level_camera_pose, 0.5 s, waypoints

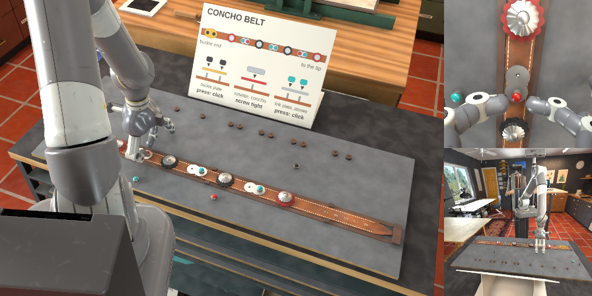R -208 919 862, 1 100 1, 35 -1 94, 21, tips 0 -24 157, 30 102 173, 0 21 159, -30 102 173. Base. Camera 958, 0 73 69, 100 -1 0
R448730466501600501535499594021t500500500i500500500m500500500r500500500 B500500500

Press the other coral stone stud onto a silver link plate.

R457719458500600501570499571024t500499500i500522484m500502501r500523484
